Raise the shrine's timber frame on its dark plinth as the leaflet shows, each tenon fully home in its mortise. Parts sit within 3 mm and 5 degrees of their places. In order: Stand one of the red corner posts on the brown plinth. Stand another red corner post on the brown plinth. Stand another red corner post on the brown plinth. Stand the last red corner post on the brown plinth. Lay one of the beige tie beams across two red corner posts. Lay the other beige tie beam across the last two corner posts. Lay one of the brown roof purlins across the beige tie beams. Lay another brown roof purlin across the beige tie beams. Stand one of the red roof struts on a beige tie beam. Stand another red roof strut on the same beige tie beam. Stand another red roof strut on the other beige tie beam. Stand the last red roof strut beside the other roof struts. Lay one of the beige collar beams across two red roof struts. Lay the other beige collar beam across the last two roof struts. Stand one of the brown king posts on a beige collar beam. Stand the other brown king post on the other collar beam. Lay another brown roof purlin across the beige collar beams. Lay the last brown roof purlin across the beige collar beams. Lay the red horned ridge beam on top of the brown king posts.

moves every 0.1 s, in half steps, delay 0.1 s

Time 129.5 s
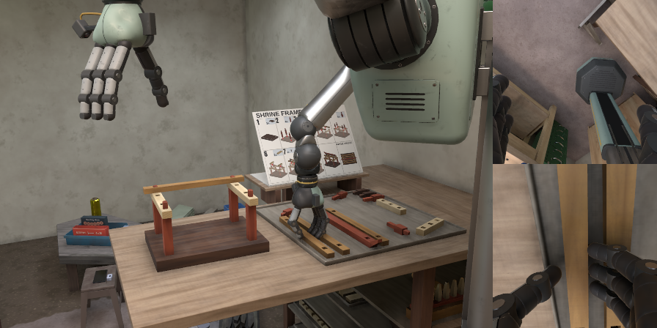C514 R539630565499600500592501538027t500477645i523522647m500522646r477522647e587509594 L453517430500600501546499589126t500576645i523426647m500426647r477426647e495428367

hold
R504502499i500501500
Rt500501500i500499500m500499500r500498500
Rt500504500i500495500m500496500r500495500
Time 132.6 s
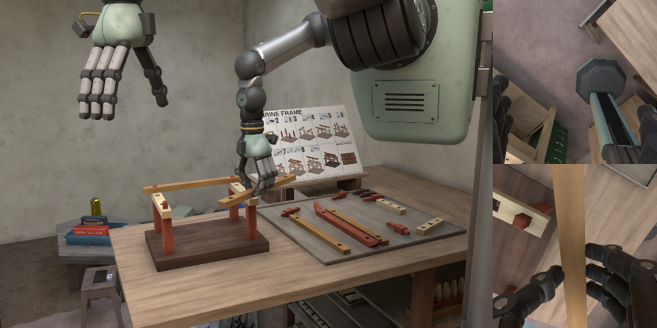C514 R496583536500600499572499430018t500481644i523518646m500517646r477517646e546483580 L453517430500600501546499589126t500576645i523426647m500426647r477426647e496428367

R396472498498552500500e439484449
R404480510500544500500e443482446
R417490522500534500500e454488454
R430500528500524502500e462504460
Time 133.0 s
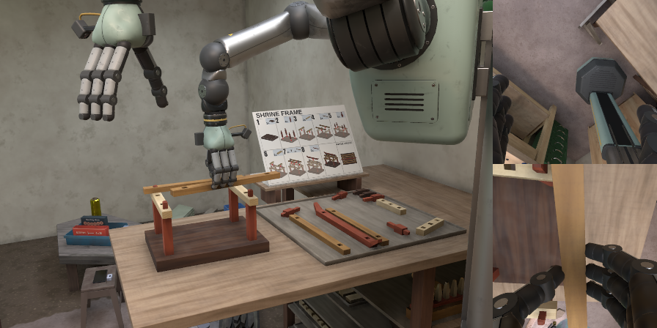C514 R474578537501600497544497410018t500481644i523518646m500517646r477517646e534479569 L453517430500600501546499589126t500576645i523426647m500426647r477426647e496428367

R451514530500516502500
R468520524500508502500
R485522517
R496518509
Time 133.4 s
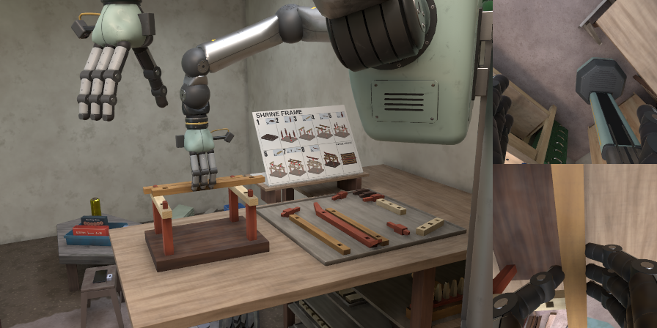C514 R465582542500600497537497407018t500481644i523518646m500517646r477517646e530483565 L453517430500600501546499589126t500576645i523426647m500426647r477426647e496428367

hold
R504502501
hold
hold
R502498500
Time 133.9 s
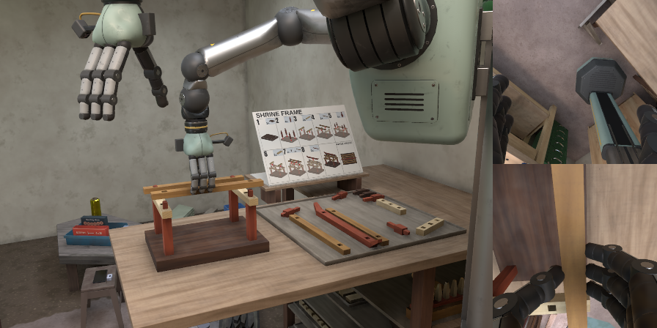C514 R465584543500600498537498407018t500481644i523518646m500517646r477517646e530484565 L453517430500600501546499589126t500576645i523426647m500426647r477426647e496428367

hold
R502500502500500498500
R502504502
R502506502500502498500
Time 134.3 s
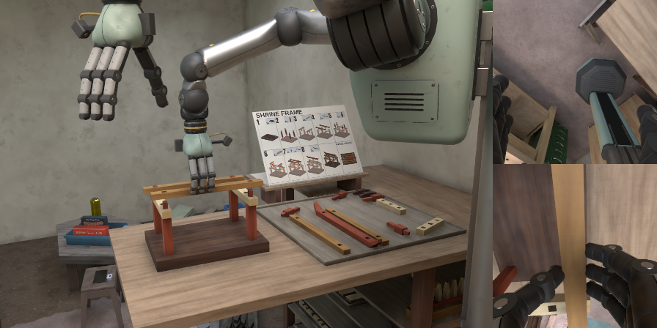C514 R464585543501600497537497407018t500481644i523518646m500517646r477517646e529484564 L453517430500600501546499589126t500576645i523426647m500426647r477426647e496428367

R500506502
R502506502
R504506499
R504506501
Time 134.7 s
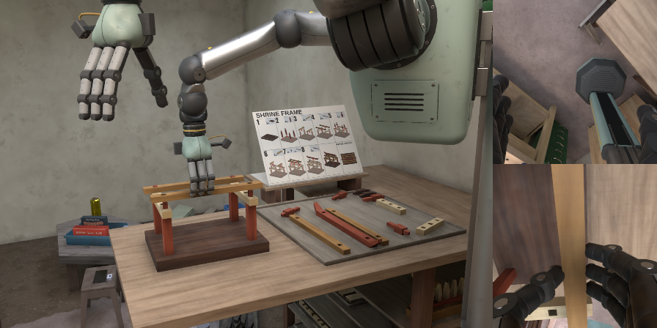C514 R464586543501600497536497407018t500481644i523518646m500517646r477517646e529485563 L453517430500600501546499589126t500576645i523426647m500426647r477426647e496428367

R504508501
R504508499
R502508500
R502508502
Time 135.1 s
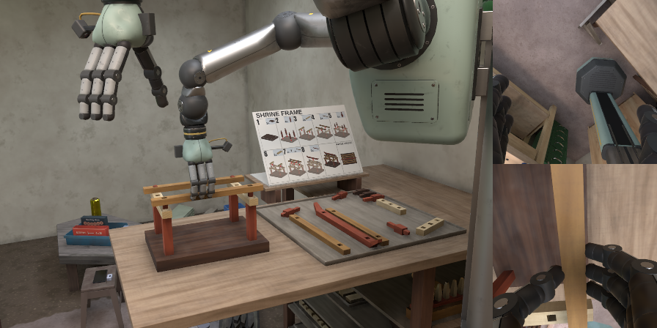C514 R464589543501600497536497407018t500481644i523517646m500517646r477517646e528487563 L453517430500600501546499589126t500576645i523426647m500426647r477426647e496428367

R502506502
R502506500
R504508499
R504508499
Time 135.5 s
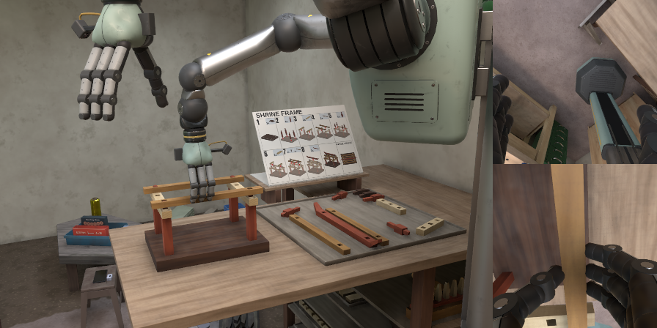C514 R464590543501600497536497407018t500481644i523517646m500517646r477517646e528488563 L453517430500600501546499589126t500576645i523426647m500426647r477426647e496428367

R504508499
hold
hold
hold
Rt500509497i500494498m500495498r500495498
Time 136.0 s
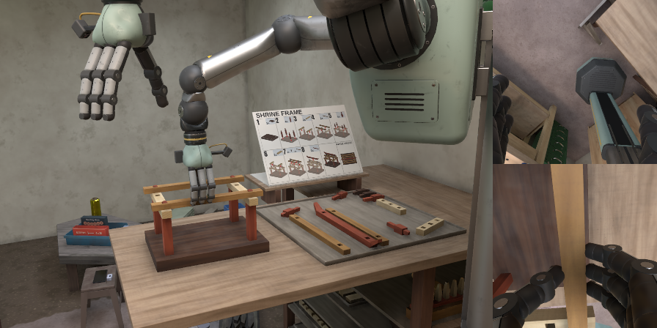C514 R464592543501600497536497407021t500479644i523518647m500518646r477517647e528489563 L453517430500600501546499589126t500576645i523426647m500426647r477426647e496428367

Rt500499500i500499500m500499500r500499500
Ri500501500m500501500r500501500
hold
Rt500500499i500501500m500501500r500501500
Rt500499500i500501500m500501500r500501500
Rt500498500i500502500m500502500r500502500
hold
R505492503t500497500i500503500m500503500r500503500
R507478505t500497500i500504500m500504500r500505500
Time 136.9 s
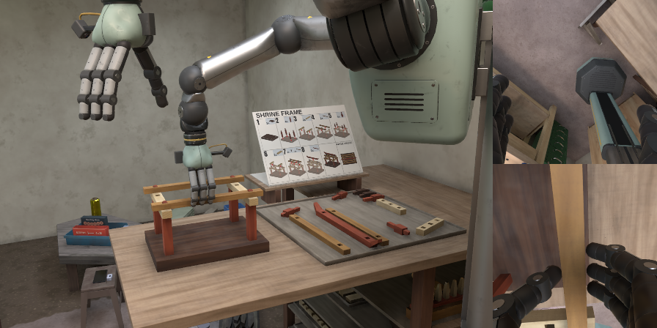C514 R464592543501600497536497407026t500477644i523521647m500521646r477520647e528489563 L453517430500600501546499589126t500576645i523426647m500426647r477426647e496428367

R515468513500502500500i500504500m500504500
R527464525500508500500t500498501
R542468541500514500500r500502500
R558478556502522498500
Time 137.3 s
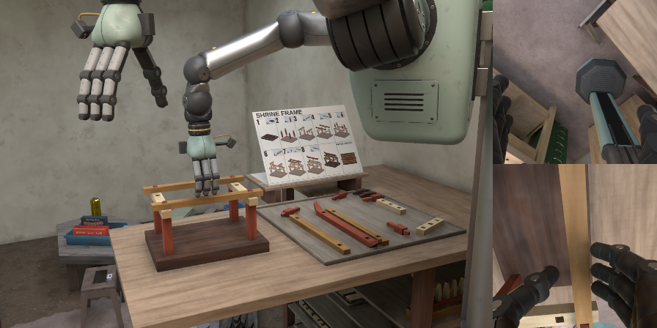C514 R468585547501600497532497405032t500474645i523525647m500524646r477524647e531485567 L453517430500600501546499589126t500576645i523426647m500426647r477426647e496428367

R570488568502532498500t500503500i500496500m500497500r500496500e557488552
R578494577502542498500t500503499i500498499m500499500r500498499
R585500581504550497500t500509498i500495499m500496500r500495499
R588504585506554497500t500502500i500498500m500498500r500498500
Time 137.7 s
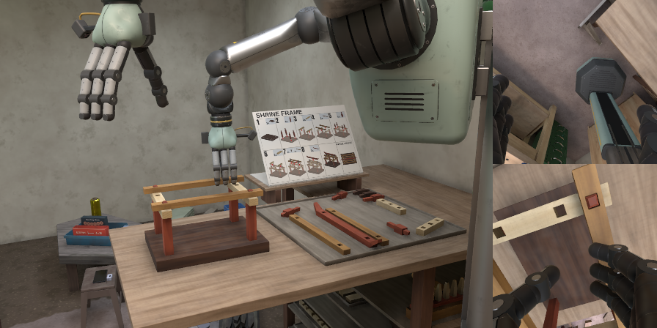C514 R485583565502600499501499400028t500477644i523522646m500523646r477522646e549483582 L453517430500600501546499589126t500576645i523426647m500426647r477426647e496428367

R588506585504560497500t500503500
R588508585504564497500t500508498i500495499m500495499r500495499e581508539
R586510585506566497500t500501500i500499500m500499500r500499500e575506532
R585508583508568498500t500497501i500501500r500501500e574508526
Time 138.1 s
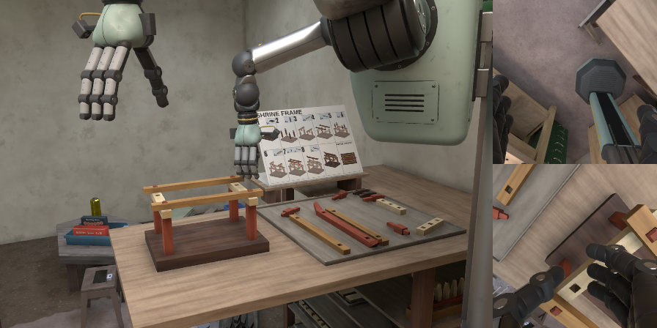C514 R504586584504600500454502411018t500483643i523518646m500519646r477518646e568485592 L454517430500600501546499589126t500576645i523426647m500426647r477426647e496428367

R583510580508568498500i500502501r500502501
R585514579508568498500
R583512580508568500500
R582512578506568501500
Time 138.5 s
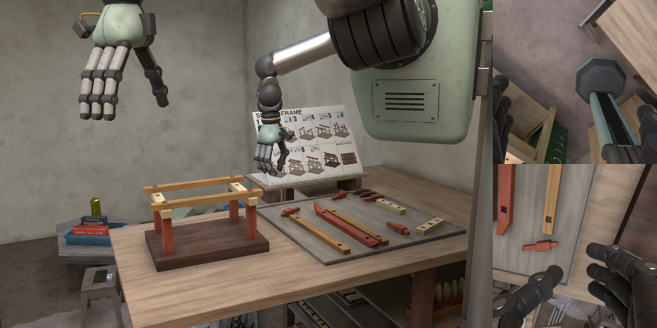C514 R522588602505600503416506447024t500478645i523521647m500520646r477520647e586488596 L454517430500600501546499589126t500576645i523426647m500426647r477426647e496428367

R582514578508568500500
R585516579508570500500
R582518578508568500500e547506499
R583520580509566502500
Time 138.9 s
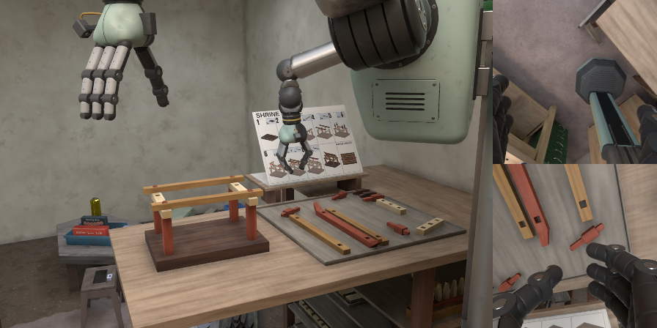C514 R540593620507600505400507497024t500478645i523521647m500520646r477520647e599491597 L454517430500600501546499589126t500576645i523426647m500426647r477426647e496428367

R583524580511564502500
R585528579511560502500
R585532579509556502500
R579536574509552502500
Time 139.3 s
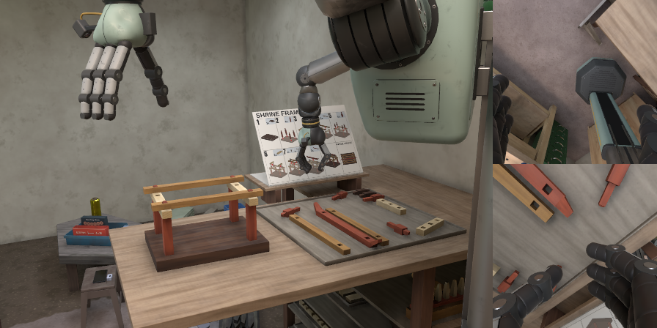C514 R559599638508599508410504543024t500478645i523521647m500520646r477520647e607494596 L454517430500600501546499589126t500576645i523426647m500426647r477426647e495428367

R572540568507544503500
R563542561507536503500
R550542549506526501500
R542542537504518501500e474520501
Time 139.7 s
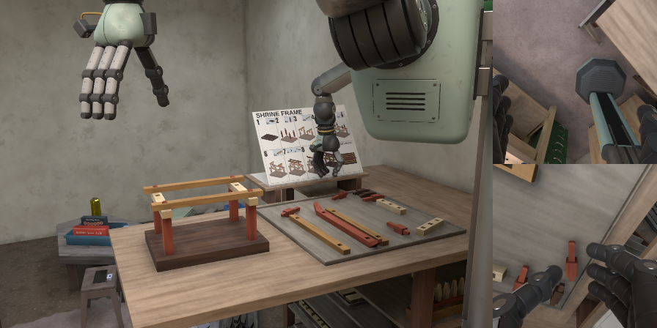C514 R573609653509599509426501567024t500478645i523521647m500520646r477520647e605499596 L454517430500600501546500589126t500576645i523426647m500426647r477426647e495428367

R529538523502510502500
R517530515
R509522504
R504508499502500500500
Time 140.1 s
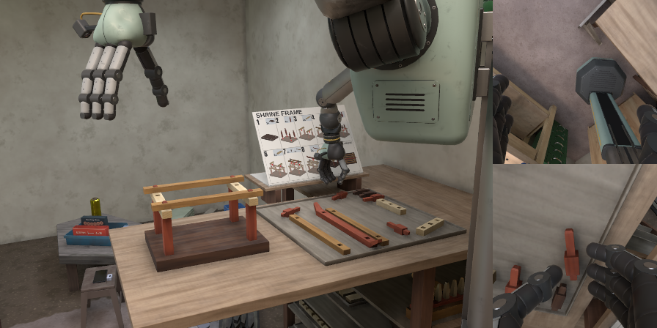C514 R577617657509599509429500570024t500478645i523521647m500520646r477520647e601503596 L454517430500600501546500589126t500576645i523426647m500426647r477426647e496428367

hold
hold
hold
R502498498
R502500498
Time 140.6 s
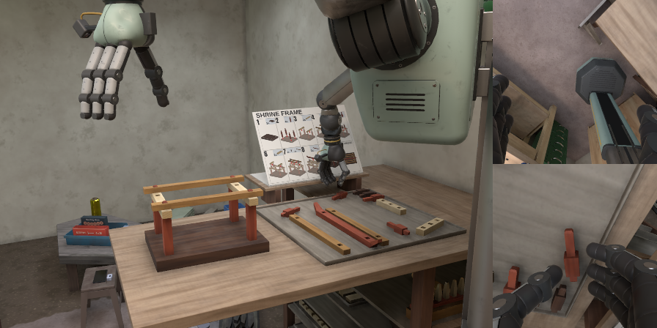C514 R577617657509599510429500571024t500478645i523521647m500520646r477520647e601503596 L454517430500600501546500589126t500576645i523426647m500426647r477426647e496428367

R505512495
R507526493
R505536493502500502500
R503538493
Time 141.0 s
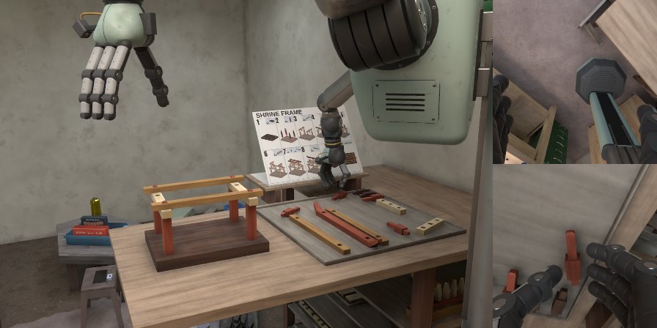C514 R578622656509599510429500571024t500478645i523521647m500520646r477520647e600506596 L454517430500600501546500589126t500576645i523426647m500426647r477426647e496428367

R503534495
R501528496
R502520498
R499514496
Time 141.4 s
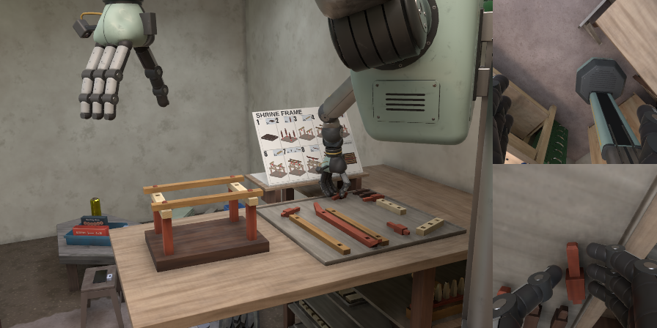C514 R578629656509599510429499571024t500478645i523521647m500520646r477520647e597511594 L454517430500600501546500589126t500576645i523426647m500426647r477426647e496428367

R502504498
hold
hold
R501498496t500502500i500498500m500499500r500498500
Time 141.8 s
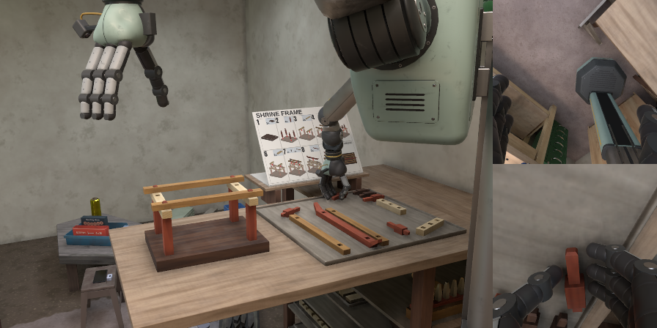C514 R578631656509599510429499571024t500478645i523521647m500520646r477520647e596512594 L454517430500600501546500589126t500576645i523426647m500426647r477426647e496428367

Rt500505500i500495500m500496500r500495500
Rr500495500
Rt500505500i500495500m500496500r500494500
R502498498t500505500i500494500m500496500r500494500
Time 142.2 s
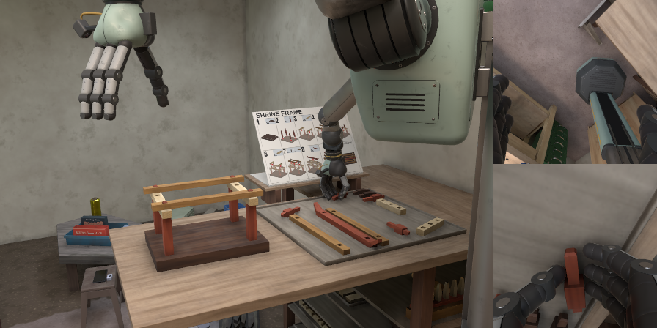C514 R578631656508599511429499571016t500482645i523516647m500516646r477516647e596512594 L454517430500600501546500589126t500576645i523426647m500426647r477426647e496428367

Rt500505500m500496500r500494500
Rt500499500i500494500m500496501r500497500
Rt500499499i500499499m500496500r500499499
Ri500500499m500495500r500500499
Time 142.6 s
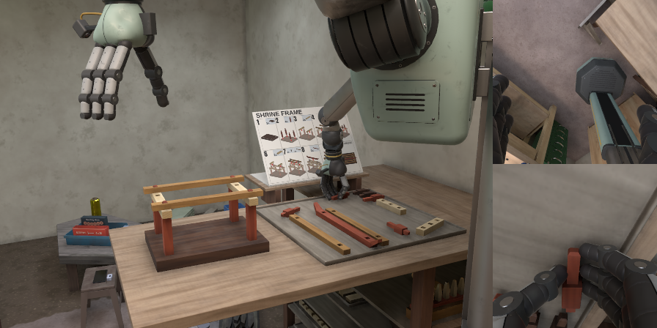C514 R578631656508599511429498571011t500483645i523513647m500512647r477513647e596512594 L454517430500600501546500589126t500576645i523426647m500426647r477426647e496428367

Rt500501500m500494500
Rt500501500m500498500
Rt500508497i500496499m500497498r500495498
Rt500517493i500491497m500493496r500490497
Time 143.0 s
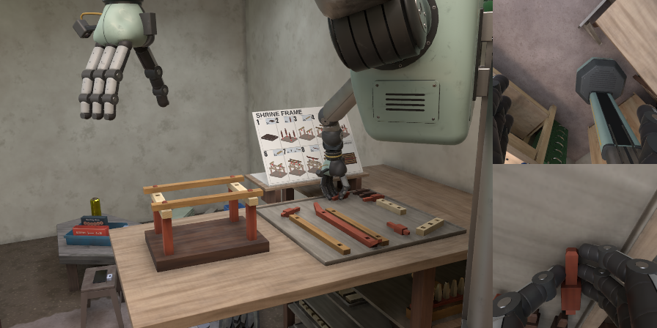C514 R578631656509599510429499571009t500483645i523513646m500510647r477512646e596512594 L454517430500600501546500589126t500576645i523426647m500426647r477426647e496428367

Rt500523489i500488495m500489494r500488495
Rm500488495
Ri500489496m500488495r500488495
hold
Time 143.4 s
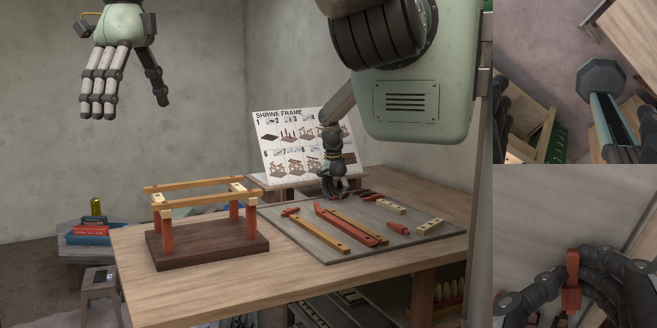C514 R578631656509599510429499571006t500485644i523511646m500509646r477511646e596512594 L454517430500600501546500589126t500576645i523426647m500426647r477426647e496428367

hold
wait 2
R499496496
hold
hold
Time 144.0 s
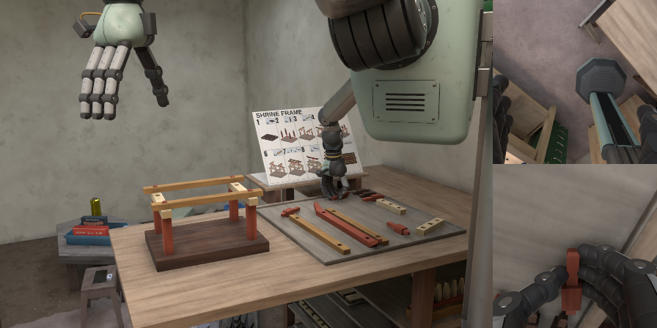C514 R578631656509599511429499571006t500485644i523511646m500509646r477511646e596512594 L454517430500600501546500589126t500576645i523426647m500426647r477426647e496428367

hold
R499480496
R497462494
R495446493500500502500
R490436490499502506500
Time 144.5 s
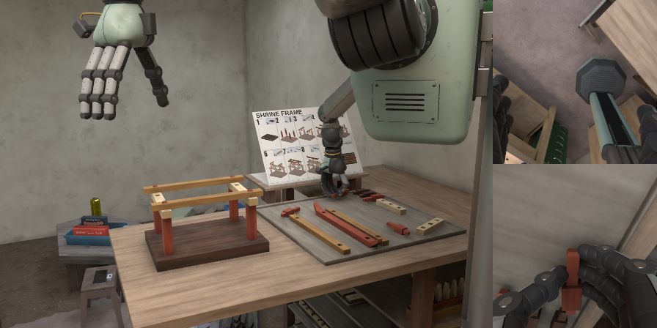C514 R577626656508599511429498570006t500485644i523511646m500509646r477511646e601507595 L454517430500600501546500589126t500576645i523426647m500426647r477426647e496428367

R485422485498502509500
R478412482496502511500
R469406477495504515500
R462404473493504518500
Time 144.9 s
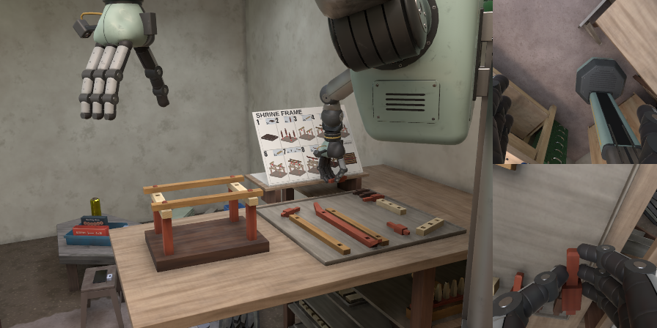C514 R573608653501600509431494572006t500485644i523511646m500509646r477511646e613497595 L454517430500600501546500589126t500576645i523426647m500426647r477426647e496428367

R459404469494504520500
R455408468492504522500
R448412465490506522500
R444416464490506522500
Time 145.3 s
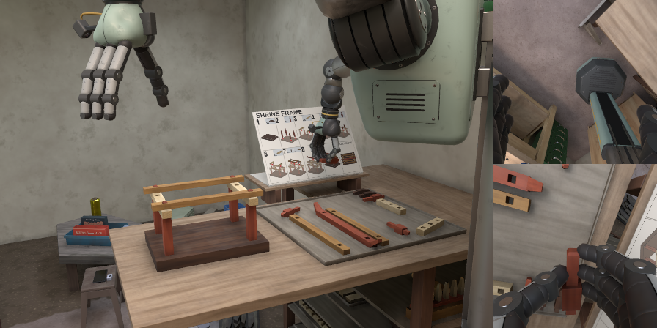C514 R563588646485599504434487574006t500485644i523511646m500509646r477511646e623493593 L454517430500600501546500589126t500576645i523426647m500426647r477426647e496428367

R440422461490506524500
R434426456490506524500
R430434452489504527500
R425442451489504527500
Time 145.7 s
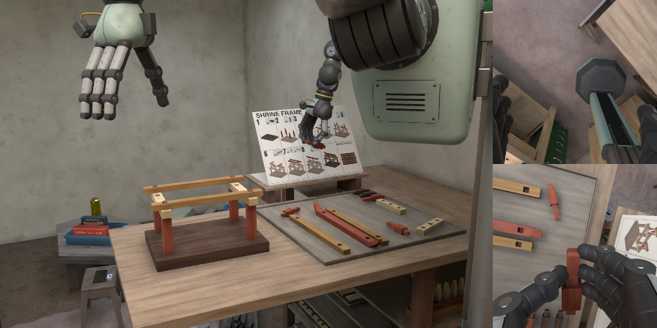C514 R549571637468595499440481578006t500485644i523511646m500509646r477511646e628491591 L454517430500600501546500589126t500576645i523426647m500426647r477426647e496428367

R423450450487506527500
R418456446487506529500
R418464446487504529500
R416470445487504529500
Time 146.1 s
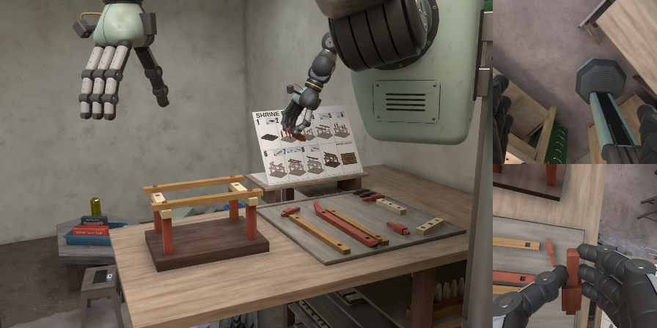C514 R531561626449586492448477582006t500485644i523511646m500509646r477511646e629491591 L454517430500600501546500589126t500576645i523426647m500426647r477426647e496428367

R416476445487504527500
R414480443485504529500
R414484443485504529500
R411488442485504529500e477500508
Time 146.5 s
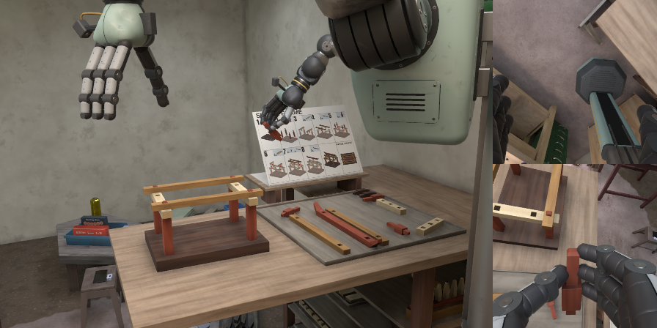C514 R511555615432572485455476586006t500485644i523511646m500509646r477511646e627492592 L454517430500600501546500589126t500576645i523426647m500426647r477426647e496428367

R409492442485504527500e468500512
R411498442485504527500e462504513
R412500444487504527500
R409502442487504527500
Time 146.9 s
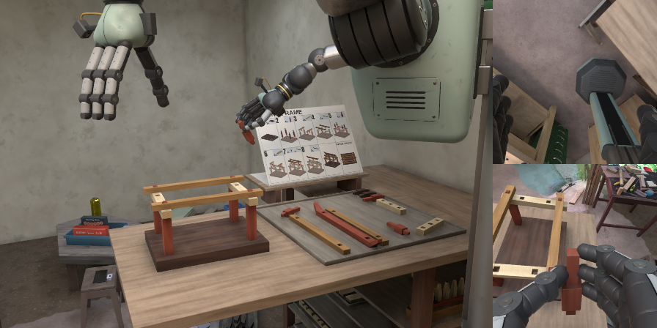C514 R491554602419555479462478590006t500485644i523511646m500509646r477511646e619493594 L454517430500600501546500589126t500576645i523426647m500426647r477426647e495428367

R411508442486502525500
R411510442486502525500
R411512442486502523500e420530507
R411518442488502523500e415536502
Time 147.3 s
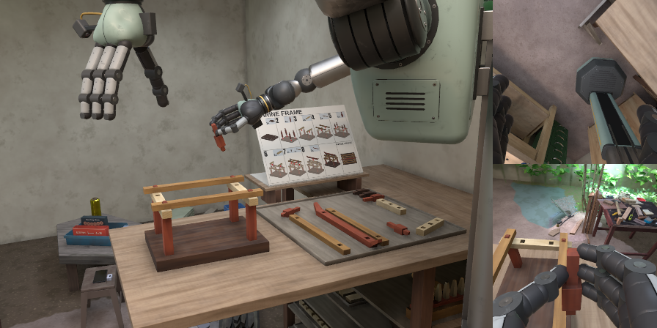C514 R471555590410537475467482593006t500485644i523511646m500509646r477511646e603498596 L454517430500600501546500589126t500576645i523426647m500426647r477426647e496428367

R412522444490502522500e409546495
R414526443490502520500e408554487
R416532443489502518500e408558479
R418538444491502516500t500520491r500487495e408568469
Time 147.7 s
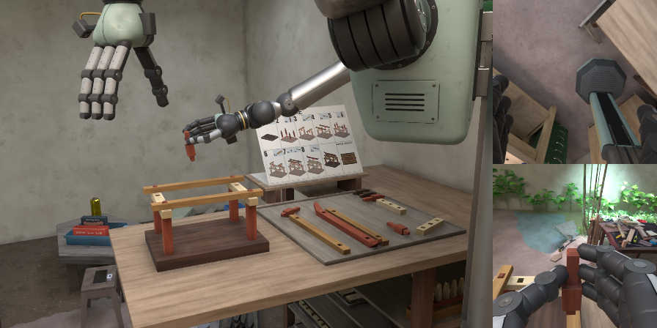C514 R454558579406522473469485594006t500485644i523511646m500509646r477511646e589506595 L453517430500600501546500589126t500576645i523426647m500426647r477426647e496428367

R429542450492502514500e425576461
R443546458494500511500e441580456
R460546471497500507500e458572459
R472542481499502504500e469558463
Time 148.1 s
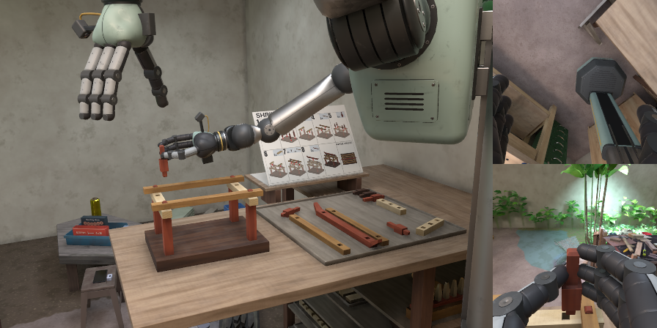C514 R437567568405511472470488595006t500485644i523511646m500509646r477511646e573521588 L453517430500600501546499589126t500576645i523426647m500426647r477426647e496428367

R486534489e478542472
R495526493e486528480
R500514498
hold
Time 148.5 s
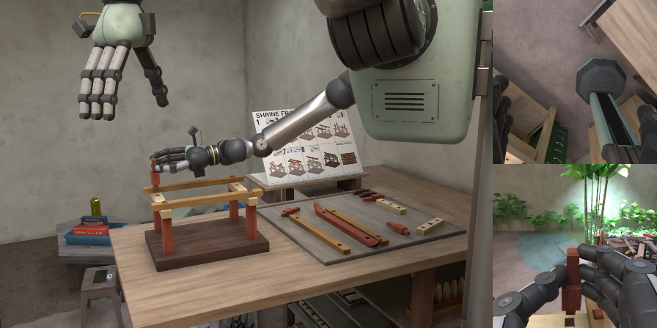C514 R433575566404509472471488595006t500485644i523511646m500509646r477511646e569531582 L454517430500600501546499589126t500576645i523426647m500426647r477426647e496428367

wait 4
R504498499
hold
hold
hold
R504500499
R506504499
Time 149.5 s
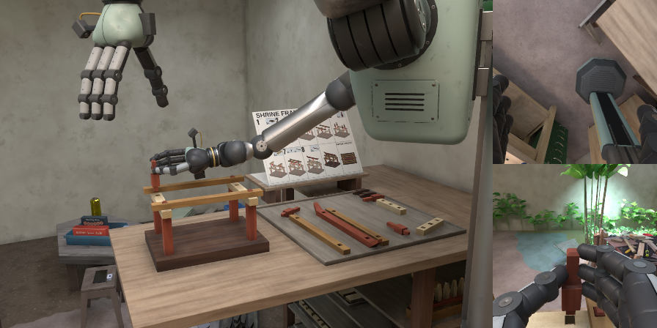C514 R433576566404509472471488595006t500485644i523511646m500509646r477511646e569531582 L453517430500600501546499589126t500576645i523426647m500426647r477426647e496428367

R506506499i500488495
R506506499502502500500
R506506499
R504508499
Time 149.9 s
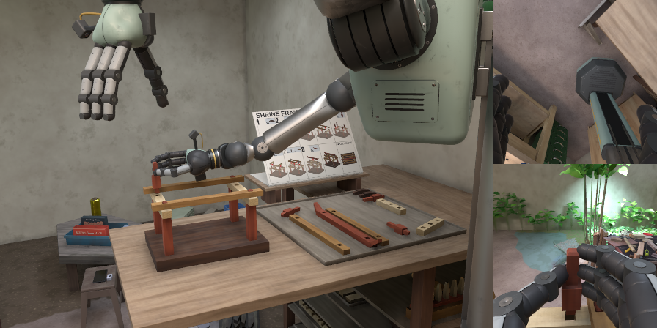C514 R434577566404510473472487595006t500485644i523511646m500509646r477511646e569532581 L453517430500600501546499589126t500576645i523426647m500426647r477426647e496428367

R502508500
R502508500
R504508499
R504508497
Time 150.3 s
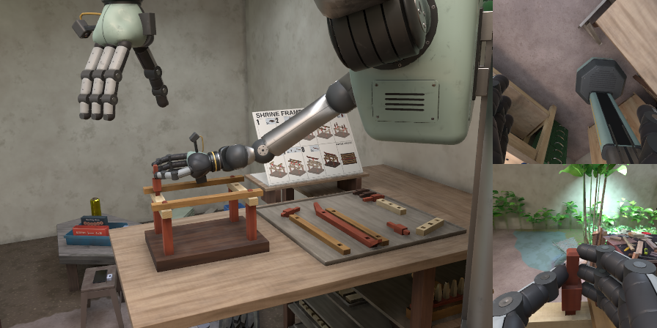C514 R434580566404510473472487595006t500485644i523511646m500509646r477511646e569533580 L453517430500600501546499589126t500576645i523426647m500426647r477426647e496428367

R502508498
R502508498
R502508500
R502508500
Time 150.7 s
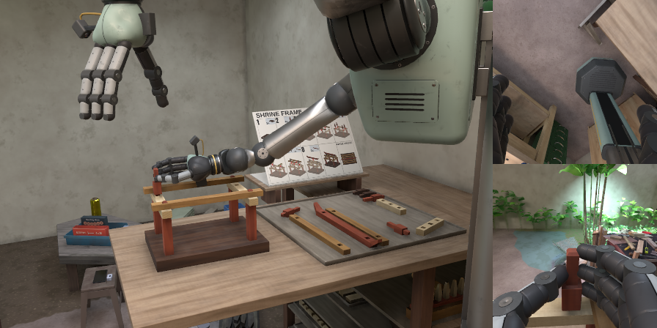C514 R434582566404510473472487595006t500485644i523511646m500509646r477511646e568534580 L453517430500600501546499589126t500576645i523426647m500426647r477426647e496428367

R504506499
hold
hold
hold
